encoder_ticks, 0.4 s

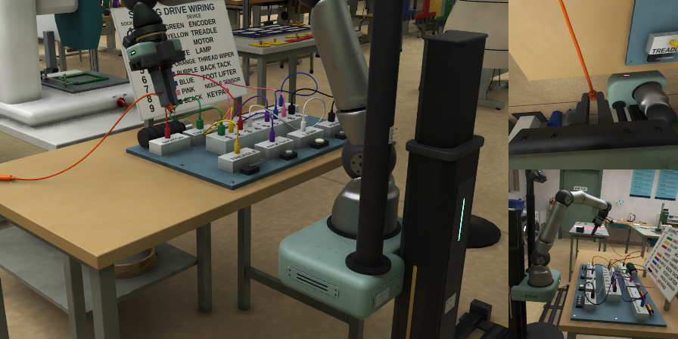R joints -17 15 24 87 8 96 41, 352 291 218, -36 1 -93, 0 -100 -1, 12. Torso joints 344. Base. Camera -645 1133 539, 63 -70 -34, -74 -67 1
1855,2216,2323,3035,2143,3135,2515,12,344,0,0,2048

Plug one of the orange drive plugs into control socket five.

1945,2094,2267,3127,2091,3079,2371,0,344,0,0,2048
